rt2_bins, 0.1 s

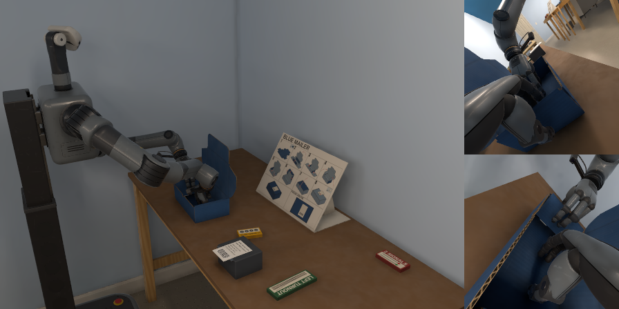R 520 -145 820, 16 2 -99, 7 100 3, 54, tips 17 12 123, 27 83 125, 6 82 125, -13 40 67. L 507 10 852, 8 -24 -97, -1 97 -25, 42, tips 17 -18 123, 26 -76 125, 6 -77 125, -13 -41 62. Base. Camera -113 -1750 1759, 40 83 -38, 90 -44 -2

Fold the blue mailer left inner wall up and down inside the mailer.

0 128 128 128 128 128 128 113 128 128 128 128 128 128 128 128 128 128 128 128 128 126 128 128 128 128 144 128 128 128 128 128 128 128 128 128 128 128 128 128 128 128
